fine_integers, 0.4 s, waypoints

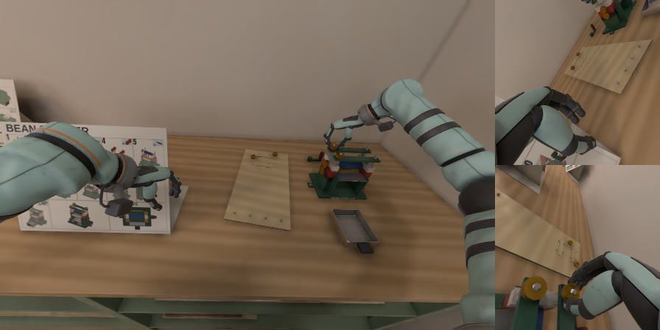R 576 -447 175, 0 -1 -100, 75 66 -1, 17, tips 9 23 104, 20 53 105, 6 53 105. L 460 85 162, 0 0 -100, -76 65 0, 30, tips 12 -18 105, 20 -61 105, 5 -61 105. Base. Camera 175 -24 475, 75 -22 -63, -24 -97 4
57638,-44715,17549,-12894,-28634,131,1673,946,2343,10414,1989,5274,10508,607,5277,10473,45960,8454,16175,13224,-28487,11,3015,1218,-1793,10481,2045,-6077,10515,506,-6058,10543,0,0,0

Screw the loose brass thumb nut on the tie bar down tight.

57541,-44643,17534,-22448,-22022,-26,6,1884,5522,8977,1791,3862,9906,390,3733,9718,45935,8425,16191,13279,-28438,6,2986,1233,-1856,10481,2041,-6039,10611,500,-6010,10544,-66,17,1
